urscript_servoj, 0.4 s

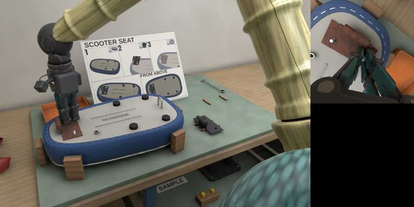R joints 148 14 27 101 -30 -58 130, 731 -108 133, 0 1 -100, 99 -11 0, 8. Torso joints 429. Camera 113 211 521, 57 -67 -47, -76 -65 0
servoj([2.5807, 0.2476, 0.4702, 1.7582, -0.5183, -1.0093, 2.2686])
rq_move(238)
set_torso([0.429])

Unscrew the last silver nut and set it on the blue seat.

servoj([2.5565, 0.2926, 0.5217, 1.7556, -0.5838, -1.0412, 2.1086])
rq_move(255)
set_torso([0.428])
